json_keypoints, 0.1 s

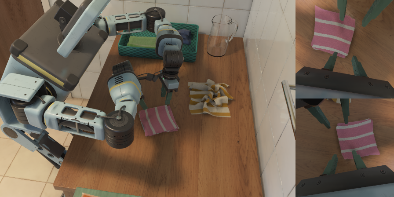R 403 63 72, 34 15 -93, 53 -85 5, 46. L 494 121 71, -8 -12 -99, -53 84 -6, 46. Base. Camera 661 -848 1021, -18 69 -70, 97 25 0
{"right": {"points": [362.4, 45.1, 183.5, 385.7, 91.5, 70.4, 420.4, 35.5, 73.9]}, "left": {"points": [503.7, 136.0, 189.2, 476.3, 149.2, 68.6, 511.4, 93.6, 72.5]}, "base": [0.0, 0.0, 0.000]}

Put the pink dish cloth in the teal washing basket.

{"right": {"points": [363.2, 44.2, 177.6, 385.2, 92.8, 64.3, 422.5, 32.5, 68.0]}, "left": {"points": [504.9, 135.4, 183.7, 475.6, 151.0, 63.1, 513.3, 91.2, 67.0]}, "base": [0.0, 0.2, 0.000]}
